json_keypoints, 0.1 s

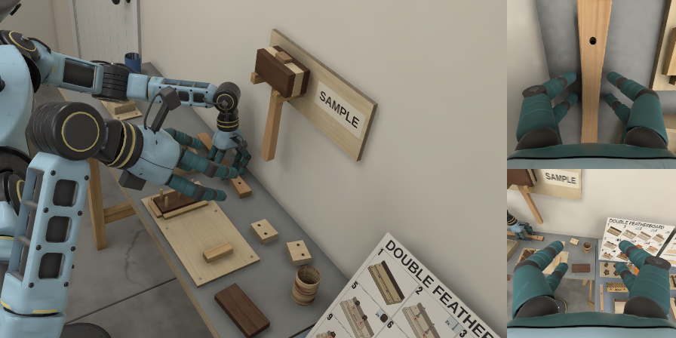R 377 -307 472, 82 20 -54, 32 -94 13, 76, tips 19 -46 131, 19 45 131, -19 45 131, -19 -45 131. L 582 198 19, 5 -20 -98, -97 -24 0, 41, tips 19 29 131, 19 -29 131, -19 -29 131, -19 28 131. Base. Camera 225 -864 954, 29 72 -63, 95 -29 11
{"right": {"points": [279.2, -331.3, 536.2, 362.3, -262.6, 465.2, 392.5, -352.3, 477.9], "thumb": [18.6, -46.3, 130.7], "index": [18.6, 45.4, 131.1], "middle": [-18.6, 45.4, 131.1], "ring": [-18.6, -45.4, 131.1]}, "left": {"points": [576.2, 221.8, 136.6, 552.5, 190.3, 19.2, 612.1, 205.1, 19.2], "thumb": [18.6, 28.8, 130.8], "index": [18.6, -28.8, 131.2], "middle": [-18.6, -29.3, 130.8], "ring": [-18.6, 28.3, 131.1]}, "base": [0.0, 0.0, 0.000]}

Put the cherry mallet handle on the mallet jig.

{"right": {"points": [279.4, -331.2, 536.1, 362.5, -262.2, 465.0, 392.8, -352.5, 477.9], "thumb": [18.6, -46.5, 130.6], "index": [18.6, 45.8, 131.1], "middle": [-18.6, 45.8, 131.1], "ring": [-18.6, -45.8, 131.1]}, "left": {"points": [573.0, 220.7, 136.0, 548.0, 189.7, 18.6, 608.7, 203.5, 18.6], "thumb": [18.6, 29.5, 130.9], "index": [18.6, -29.2, 131.2], "middle": [-18.6, -29.4, 131.0], "ring": [-18.6, 28.7, 130.9]}, "base": [-0.1, 0.1, 0.000]}
